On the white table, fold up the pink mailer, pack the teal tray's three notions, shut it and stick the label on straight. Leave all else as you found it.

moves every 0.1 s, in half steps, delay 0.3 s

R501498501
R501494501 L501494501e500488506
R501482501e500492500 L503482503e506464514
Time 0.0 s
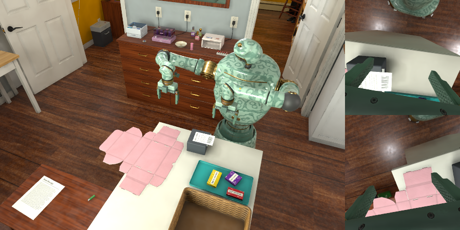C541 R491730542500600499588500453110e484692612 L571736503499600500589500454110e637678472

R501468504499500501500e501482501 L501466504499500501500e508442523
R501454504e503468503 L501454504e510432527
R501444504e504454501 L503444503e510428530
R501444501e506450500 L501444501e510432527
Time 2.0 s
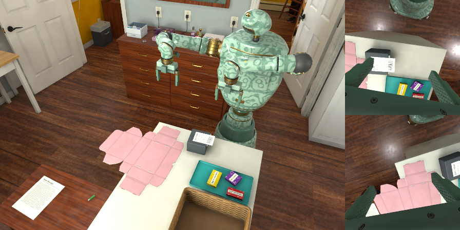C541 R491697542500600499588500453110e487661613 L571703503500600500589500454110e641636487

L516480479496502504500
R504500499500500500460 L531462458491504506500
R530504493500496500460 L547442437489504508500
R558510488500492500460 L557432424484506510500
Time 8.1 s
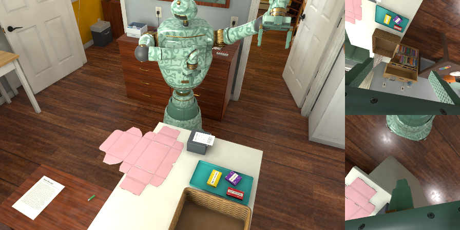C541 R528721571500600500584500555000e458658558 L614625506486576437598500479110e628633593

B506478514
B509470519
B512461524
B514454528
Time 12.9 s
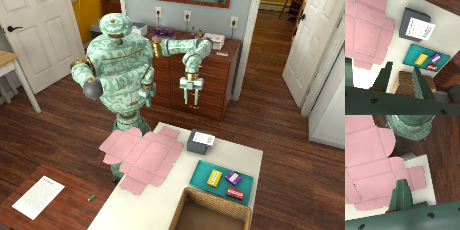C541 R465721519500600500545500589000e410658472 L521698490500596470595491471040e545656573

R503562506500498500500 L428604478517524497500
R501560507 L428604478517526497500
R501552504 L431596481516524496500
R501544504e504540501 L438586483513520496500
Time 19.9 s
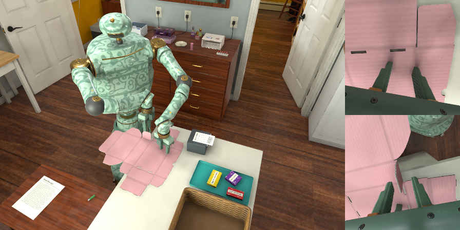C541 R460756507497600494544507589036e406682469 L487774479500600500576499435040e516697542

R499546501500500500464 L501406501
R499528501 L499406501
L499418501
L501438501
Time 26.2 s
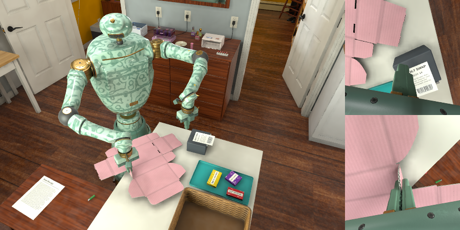C541 R444762436503600495415500447002e375691463 L519739490500600500584500554000e538668558

hold
R511500503500494500500
R525500509500490500500
R539498514500484500500
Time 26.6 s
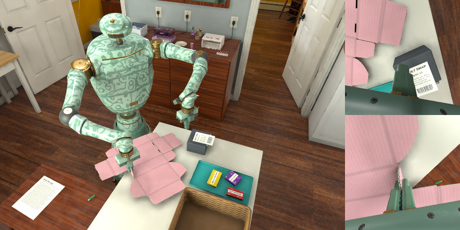C541 R445761436503600495415500447002e376691463 L519739490500600500584500554000e538668558

R549498516499480499500e544498505
R554498515499478499500
R552498510499480499500
R549500507500484500500
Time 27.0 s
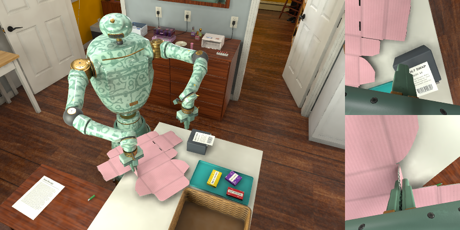C541 R451762437503600495421500439002e380692464 L519739490500600500584500554000e538668558

R545502506500486500500
R541510505501488501500
R531516503503490503500
R518524502504496504500
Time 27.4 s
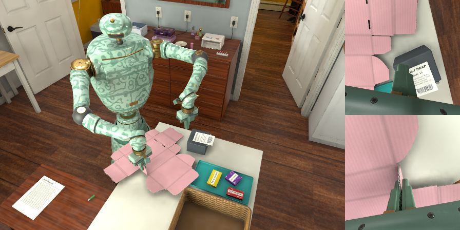C541 R462762439504600496429500429002e391692466 L519739490500600500584500554000e538668558

R507528501506498506528
R501520501
hold
hold
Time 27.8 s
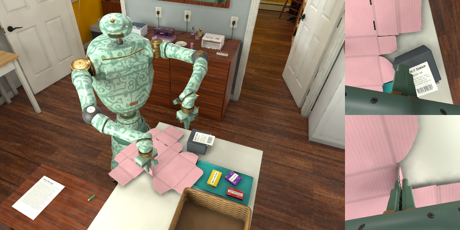C541 R467766440502600499434500425007e401695469 L519739490500600500584500554000e538668558

R497492500499500501506
R497466500
R500438500500502500540
R500426503500508500540
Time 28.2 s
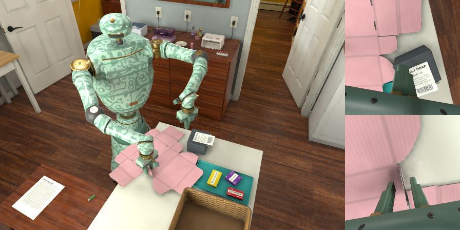C541 R467768440500600500434500425036e404696471 L519739490500600500584500554000e538668558

R500430508500518500534
R498448516500536500500e487464487
R497466523500554500500e489468489
R496476530500574500500
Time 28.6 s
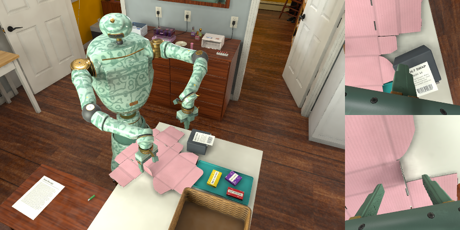C541 R467756440500600499431500428076e401691469 L519739490500600500584500554000e538668558

R497476534500586500500
R497474537501592499500
R497474537501594499500
R495476538500594500500e494462494
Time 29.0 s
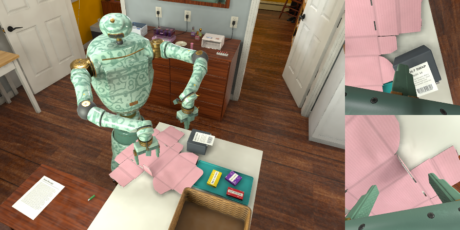C541 R467749445500600499407500463100e398684466 L519739490500600500584500554000e538668558

R497480537501594501500e497460497
R497484537501596501500
R497486537500596500500
R495488538500594500500
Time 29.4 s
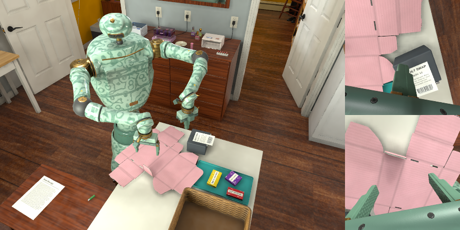C541 R466744453500600499404500529100e396678465 L519739490500600500584500554000e538668558

R495488538500594500500
R497490537500594500500
R497492537500594500500e508462506
R497496537500594500500e511458509
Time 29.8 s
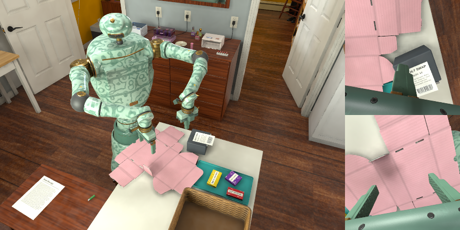C541 R466741460500600500445500583100e395671464 L519739490500600500584500554000e538668558

R497500537500594500500
R498502538500594500500
R497502537500592500500
R495502535500586500500
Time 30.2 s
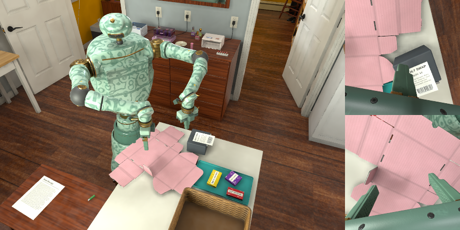C541 R465740468500600500510500600100e396663465 L519739490500600500584500554000e538668558

R497502531500578500500
R498502524500560500500
R498500516500542500500
R497500508500522500500
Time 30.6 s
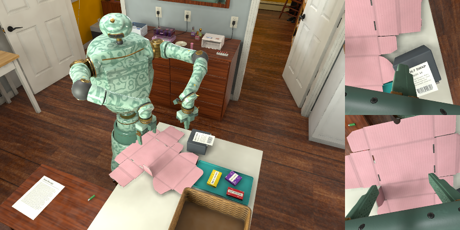C541 R465741475500600500568500574100e399656468 L519739490500600500584500554000e538668558

hold
hold
hold
B500497503
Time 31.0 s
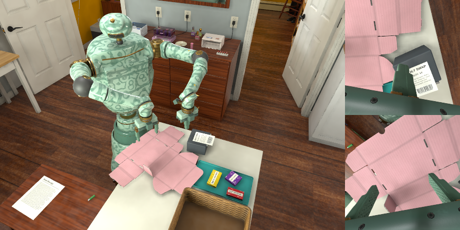C541 R465741478500600500585500553100e401653469 L519739490500600500584500554000e538668558

B500487512
B500474525
B501461537
B501451545
B502446549
